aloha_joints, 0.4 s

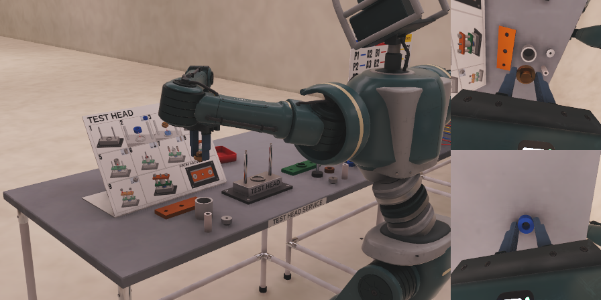R joints 84 76 -102 100 -95 73 -65, 409 -428 18, -1 -1 -100, -100 1 1, 30. L joints 110 58 -104 110 101 -90 -40, 427 262 184, 0 0 -100, -100 0 0, 35. Torso joints 377. Base. Camera -645 1149 628, 71 -64 -30, -67 -74 0
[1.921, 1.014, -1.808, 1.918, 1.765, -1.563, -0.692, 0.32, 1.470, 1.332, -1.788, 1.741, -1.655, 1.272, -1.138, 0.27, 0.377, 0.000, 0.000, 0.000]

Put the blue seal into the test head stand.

[1.921, 1.015, -1.808, 1.919, 1.765, -1.563, -0.692, 0.00, 1.489, 1.345, -1.771, 1.758, -1.645, 1.304, -1.143, 0.00, 0.377, 0.000, 0.000, 0.000]
